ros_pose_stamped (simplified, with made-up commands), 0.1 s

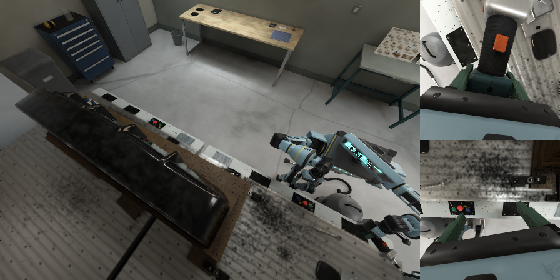R 441 -249 367, 31 0 -95, 22 -97 7, 110. L 488 252 258, 19 22 -96, 79 -62 1, 70. Base. Camera 963 -682 1383, -44 -24 -87, -49 87 1
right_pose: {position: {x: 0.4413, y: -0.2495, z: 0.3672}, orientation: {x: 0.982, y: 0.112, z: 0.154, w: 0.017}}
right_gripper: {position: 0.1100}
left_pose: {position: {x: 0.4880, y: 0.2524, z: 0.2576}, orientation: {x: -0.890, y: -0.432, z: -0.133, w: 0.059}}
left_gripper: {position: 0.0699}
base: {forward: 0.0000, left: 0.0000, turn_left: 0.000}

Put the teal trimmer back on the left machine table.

right_pose: {position: {x: 0.4406, y: -0.2498, z: 0.3678}, orientation: {x: 0.981, y: 0.112, z: 0.154, w: 0.017}}
left_pose: {position: {x: 0.4992, y: 0.2757, z: 0.2436}, orientation: {x: -0.852, y: -0.501, z: -0.134, w: 0.068}}
left_gripper: {position: 0.0600}
